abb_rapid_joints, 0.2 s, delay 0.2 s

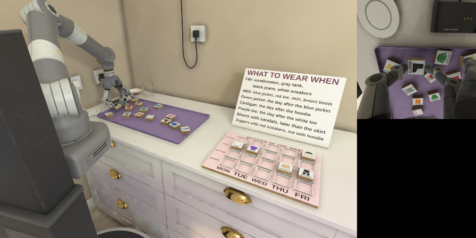R joints -46 51 -38 87 19 61 -1, 651 211 57, 3 -1 -100, 94 -33 4, 41, tips 0 -34 176, 30 116 164, 0 31 178, -30 116 164. Torso joints 732. Base. Camera -382 -500 533, 85 26 -45, 27 -96 -4
MoveAbsJ [-45.6,51.2,-38.3,87.3,19.3,61.4,-0.7], vmax, fine, tool0;
g_MoveTo 41.1;
Set_thumb [0.0,-33.8,175.9];
Set_index [30.3,115.7,163.8];
Set_middle [0.0,30.6,177.8];
Set_ring [-30.3,115.6,164.1];
Set_torso [731.9];
Set_base [0.0,0.0,0.0];

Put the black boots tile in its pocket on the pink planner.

MoveAbsJ [-44.0,42.1,-40.5,102.0,20.4,55.0,-8.5], vmax, fine, tool0;
g_MoveTo 26.2;
Set_thumb [0.0,-32.5,175.5];
Set_index [30.3,115.7,164.4];
Set_middle [0.0,28.1,177.1];
Set_ring [-30.3,116.5,163.7];
Set_torso [733.2];
